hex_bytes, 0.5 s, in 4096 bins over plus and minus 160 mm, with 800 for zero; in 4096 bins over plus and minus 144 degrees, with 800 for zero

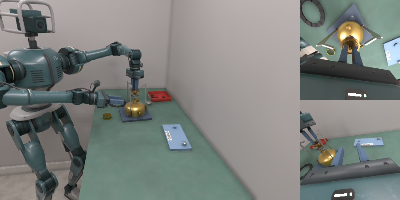R -140 388 916, 90 21 38, 38 0 -92, 40. L -82 402 1156, 0 100 0, 81 0 -59, 14. Base. Camera 590, 1 38 92, 100 -4 0

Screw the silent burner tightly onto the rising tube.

800800800800800800A367FF805802801800A0AFEF800800800
